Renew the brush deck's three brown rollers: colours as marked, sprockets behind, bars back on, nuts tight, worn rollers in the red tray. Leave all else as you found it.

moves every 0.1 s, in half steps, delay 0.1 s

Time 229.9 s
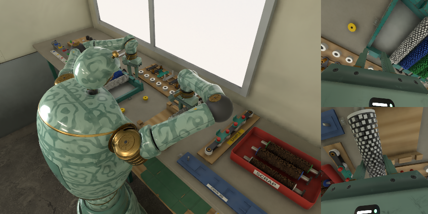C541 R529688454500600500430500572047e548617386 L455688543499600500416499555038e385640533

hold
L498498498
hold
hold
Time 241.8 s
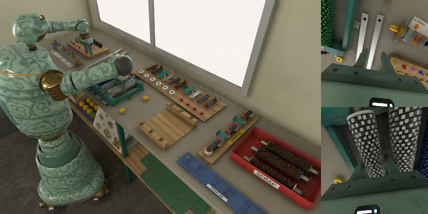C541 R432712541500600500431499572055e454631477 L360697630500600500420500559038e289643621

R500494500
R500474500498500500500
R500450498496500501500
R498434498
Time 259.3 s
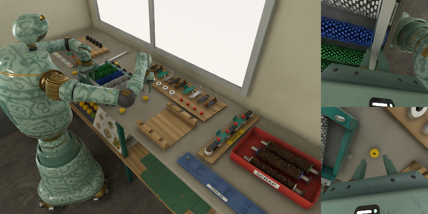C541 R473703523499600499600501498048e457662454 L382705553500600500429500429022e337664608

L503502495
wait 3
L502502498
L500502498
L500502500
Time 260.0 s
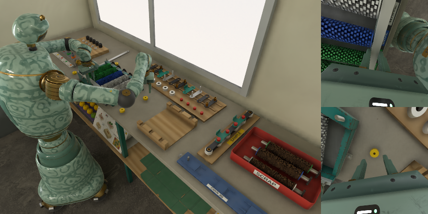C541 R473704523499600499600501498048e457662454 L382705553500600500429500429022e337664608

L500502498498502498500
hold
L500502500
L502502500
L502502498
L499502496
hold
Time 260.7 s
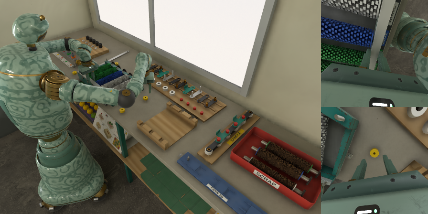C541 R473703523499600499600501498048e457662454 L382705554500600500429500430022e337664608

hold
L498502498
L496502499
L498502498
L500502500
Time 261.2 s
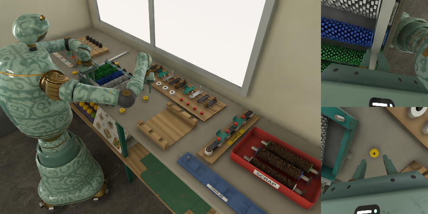C541 R473704523499600499600501498048e457662454 L382705553501600500429500430022e337664608

L500502502
hold
L502502500
L504502499
L504502497
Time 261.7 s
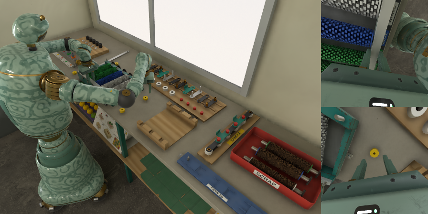C541 R473703523499600499600501498048e457662454 L382705554500600500429500430022e337664608

L503502495500500500500
hold
L503502493
L503502491
L501502492
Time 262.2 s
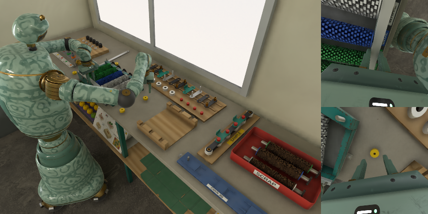C541 R473703523499600499600501498048e457662455 L382705554501600500429500430022e337664608

L499502494
L498500498
L496500501
L496502503
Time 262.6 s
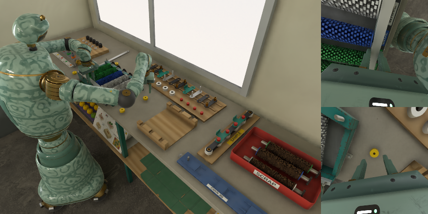C541 R473704523499600499600501498048e457662454 L382705554501600500429500430022e337664608

L496502503
L496502503
hold
hold
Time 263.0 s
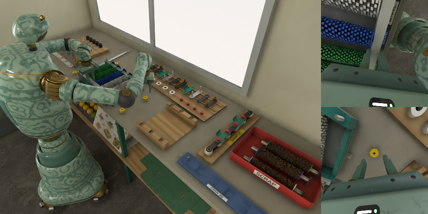C541 R473704523499600499600501498048e457662454 L382705554501600500429500430022e336664608

L498502500500498500500
hold
L494502501
hold
L492502501
L490502504
L489502506
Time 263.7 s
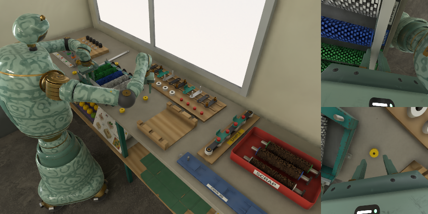C541 R473704523499600499600501498048e457662454 L382705554501600500429501430022e336665608

L493502505
L496502503498500500500
L498502500
L500502498498500498500
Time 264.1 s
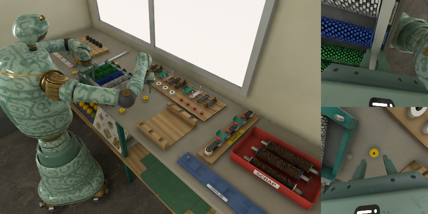C541 R473704523499600499600501498048e457662454 L382705554501600499429500430022e335665608

L502498498
L502496498
L502496498
L502498498
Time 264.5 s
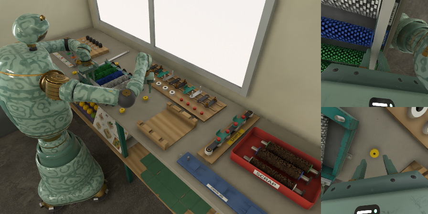C541 R473704523499600499600501498048e457662455 L382705554502600498429500430022e336665608

L500502498
L500502498
L500504498500498500500
L500502498
hold
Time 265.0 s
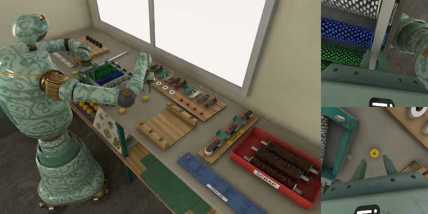C541 R473704523499600499600501498048e457662454 L382705554502600499429500430022e336665608

L500502500
L500502502
L501502504
hold
L503502506
hold
L505502507
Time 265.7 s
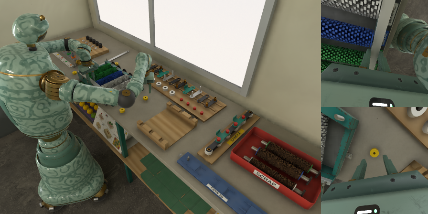C541 R473703523499600499600501498048e457662454 L382705554501600499429500430022e336665608

hold
hold
L503502504
L500502502
L500502498
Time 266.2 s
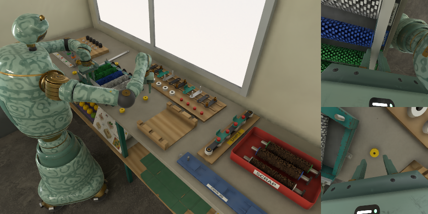C541 R473704523499600499600501498048e457662454 L382705554501600498429500430022e336665608

L497502496
L497502496500500500500
L497502496500502500500
hold
L498502498
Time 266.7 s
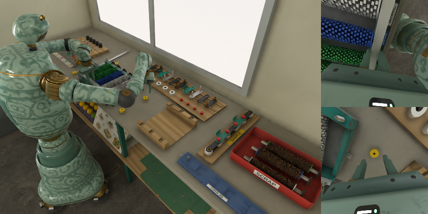C541 R473704523499600499600501498048e457662455 L382705553502600499429501430022e336665608

L500502498500500500500
hold
L504500497
L504502497
L505502495
L507502495
L509500494
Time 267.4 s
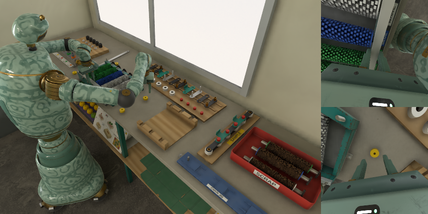C541 R473703523499600499600501498048e457662455 L382705553502600499429500430022e336665608

L506500497498500498500
L502502500497500496500
hold
L500498500
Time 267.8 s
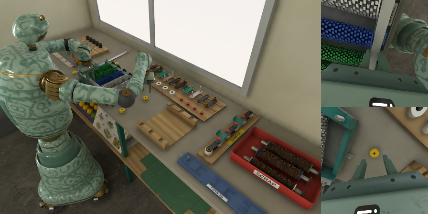C541 R473703523499600499600501498048e457662454 L382705553502600499429500430022e336665608

L498496500
L498494500
L498498500498498498500
hold
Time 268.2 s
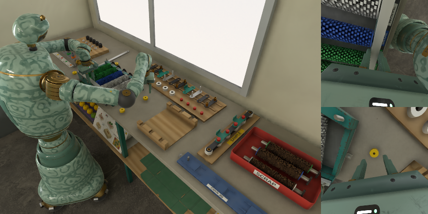C541 R473704523499600499600501498048e457662454 L382705554503600498429500430022e335665609

L498502498500498498500
hold
L500502500
L500502500498500500500
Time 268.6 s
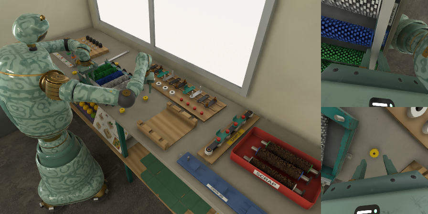C541 R473703523499600499600501498048e457662454 L382705554503600498429501429022e335665609

L500502500500502500500
L500502498
hold
L499502496
L497500494
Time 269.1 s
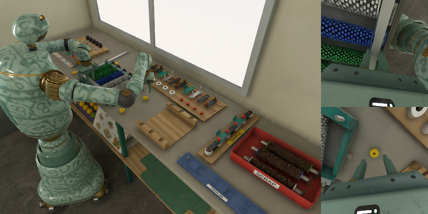C541 R473704523499600499600501498048e457662454 L382705554503600498429501430022e335665608

L497502492
hold
L495502493
L493502493
L491502491
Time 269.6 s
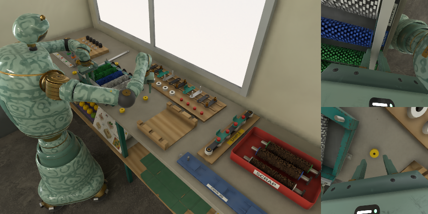C541 R473704523499600499600501498048e457662454 L382705553503600498429501430022e335665608

L491500493
L493498495498500500500
L496496499
L498494500
L500496502
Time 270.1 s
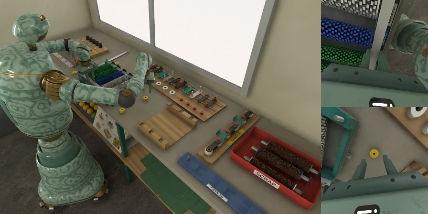C541 R473704523499600499600501498048e457662454 L382705553503600498429501430022e335665608

L500500500
L500502500
L500502500500498500500
L500504500
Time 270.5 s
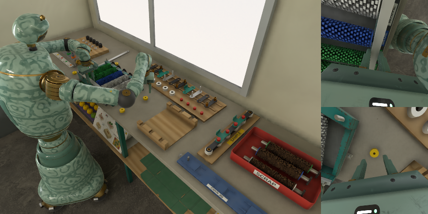C541 R473703523499600499600501498048e457662454 L382705554503600498429501430022e335665608

hold
L500502498
L498502498500500500500
L498502500500502500500
hold
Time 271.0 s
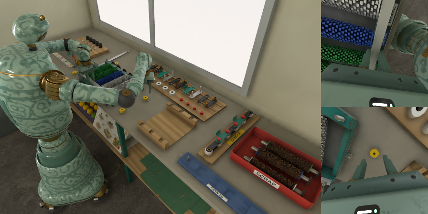C541 R473704523499600499600501498048e457662454 L382705554503600498429501430022e335665609

L498502498
L496502499
L494502499
hold
L494502501
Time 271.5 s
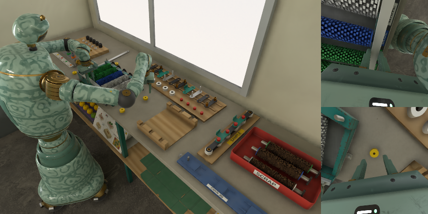C541 R473704523499600499600501498048e457662454 L381705554503600498429501430022e335666609

L492502501
hold
L490502504
hold
L492504503
L496504501500498502500
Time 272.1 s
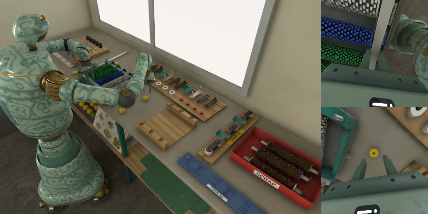C541 R473704523499600499600501498048e457662454 L381705554504600498429501430022e334666609

L498502498500496502500
L502502498500494502500
L502502498500496502500
L502502498500502500500
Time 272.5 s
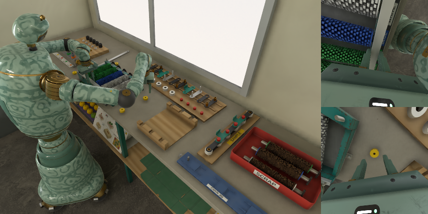C541 R473704523499600499600501498048e457662455 L382705554503600498429501429022e335666608

L502502498500508500500
L502502498500508500500
L500502498
L498502500
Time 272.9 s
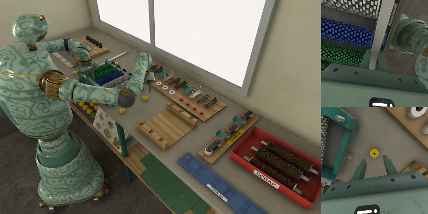C541 R473704523499600499600501498048e457662454 L382705553503600498428501431022e335665608

hold
L498502502
L499502504
L499502506
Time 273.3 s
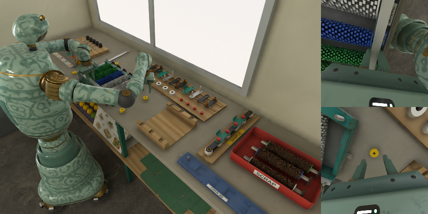C541 R473703523499600499600501498048e457662454 L382705554503600498428501431022e335665609

L499502508
L501502508
L503502508
L505502505500498500500
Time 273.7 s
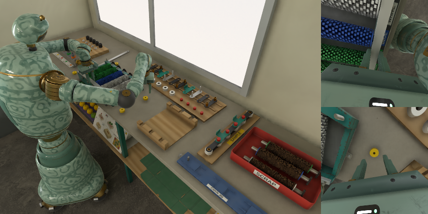C541 R473703523499600499600501498048e457662454 L382705554503600497428500431022e334665609

L502502502500490500500
L502502498500484500500
L501502496
L499502496502498500500
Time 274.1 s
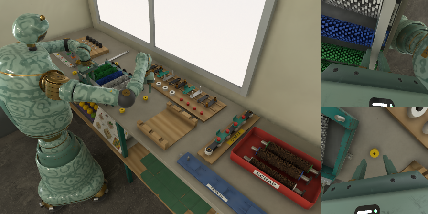C541 R473704523499600499600501498048e457662454 L382705554503600497431500428022e335666608

L498502498502510498500
L498502498500518500500
L498502498500518500500
L496502499500512500500
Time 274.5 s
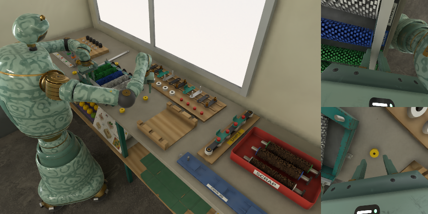C541 R473704523499600499600501498048e457662454 L382705554503600498426501432022e335665609

L498502498500506500500
L500502498
hold
L502502500
L504500499
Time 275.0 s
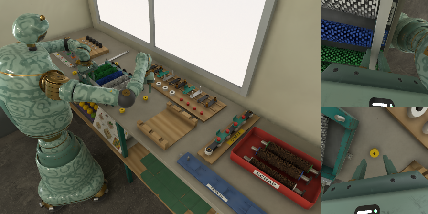C541 R473703523499600499600501498048e457662454 L382705554503600498426501433022e335665609

L506502499
L508502499
L510502498
L510500500500504500500
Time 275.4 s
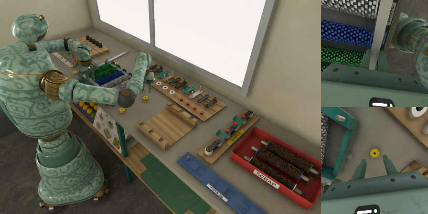C541 R473703523499600499600501498048e457662455 L382705554502600498426500432022e335665608

L508500501500496498500
L504502499500486498500
L500502500500484498500
L500502500500486498500
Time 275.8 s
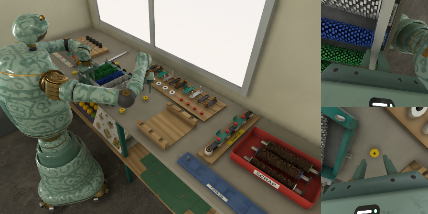C541 R473703523499600499600501498048e457662454 L382705554503600498430500429022e335665608

hold
hold
L500498500500500500500
hold
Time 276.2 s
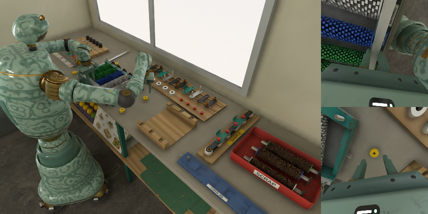C541 R473704523499600499600501498048e457662454 L382705553503600498430501428022e335666608

hold
hold
L500500500500498500514
hold
L498498500
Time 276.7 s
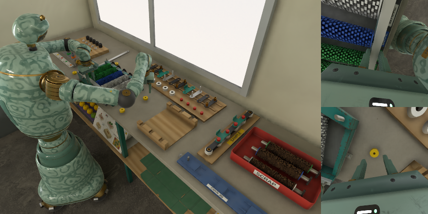C541 R473703523499600499600501498048e457662454 L382705554503600498430500428036e335666608

L498476500503492504500
L496452503505494507500
L494444525503512506500
L491450554500534502503
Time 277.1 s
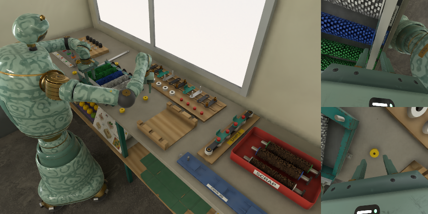C541 R473704523499600499600501498048e457662454 L382699554500600500432500427036e336659609

L485468583500550500500
L481488598500560500500
L480498604498564498500
L480498604500566498500
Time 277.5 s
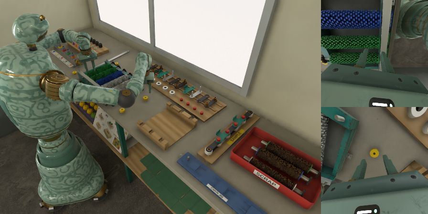C541 R473704523499600499600501498048e457662454 L378693573500600500409499459038e320650618

L481498606500568500500
L483498606500566500500
L483498606502566498500
L481498606502566498500
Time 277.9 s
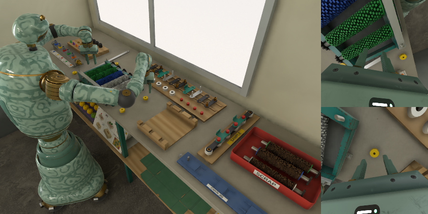C541 R473704523499600499600501498048e457662454 L374693597500600499400500508039e305644621

L481500606502568500500
L482502602502566500500
L488516577502548500500
L493534542502526500500
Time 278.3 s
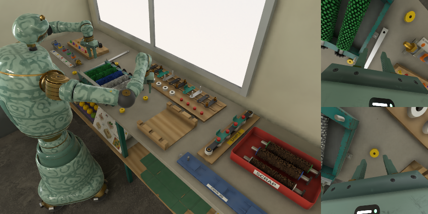C541 R473704523499600499600501498048e457662454 L370694620500600499416500554039e298641621

L497530517502512500500
hold
L500498500500502500500
L500498498
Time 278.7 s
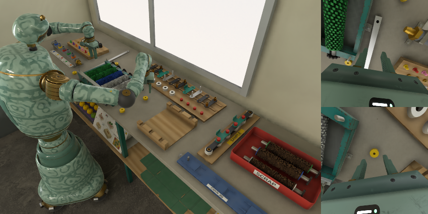C541 R473704523499600499600501498048e457662454 L370698623500600500421500561039e298643621

hold
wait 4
L502498500
hold
hold
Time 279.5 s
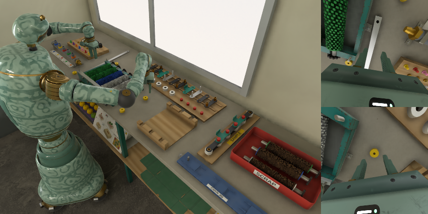C541 R473704523499600499600501498048e457662454 L370698623499600500421500561039e298643621

hold
L515506516
L532514535502500498500
L549520551
